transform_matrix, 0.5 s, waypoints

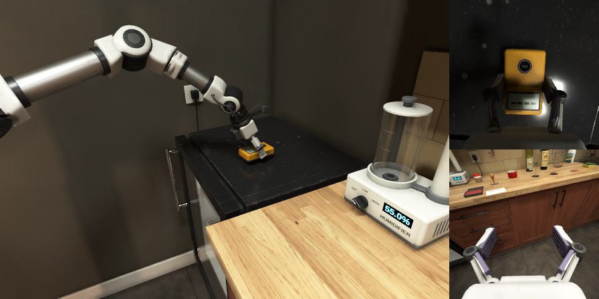R 571 -305 1007, 86 45 -24, 46 -89 -4, 96. L 513 779 915, 27 31 -91, 76 -65 0, 65. Camera 755 -28 1338, -37 82 -44, 92 38 -7
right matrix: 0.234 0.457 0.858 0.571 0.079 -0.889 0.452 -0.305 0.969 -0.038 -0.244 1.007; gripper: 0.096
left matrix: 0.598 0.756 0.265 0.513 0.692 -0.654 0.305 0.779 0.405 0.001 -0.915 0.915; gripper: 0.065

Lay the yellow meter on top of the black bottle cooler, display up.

right matrix: 0.233 0.457 0.858 0.570 0.077 -0.889 0.452 -0.305 0.969 -0.039 -0.242 1.007
left matrix: 0.598 0.756 0.267 0.513 0.690 -0.655 0.308 0.780 0.408 0.000 -0.913 0.895; gripper: 0.056
